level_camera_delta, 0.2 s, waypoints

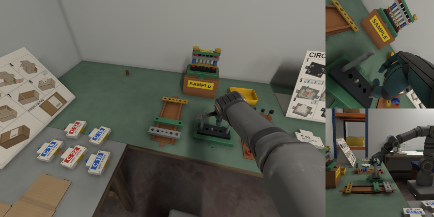R 216 448 412, 15 99 6, 24 -9 97, 10, tips 14 23 91, 14 55 92, 5 36 61. Base. Camera 1345, 0 69 73, 100 0 0

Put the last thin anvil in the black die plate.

R537457487499500500501t500500500i500500500m500500500 B500500501
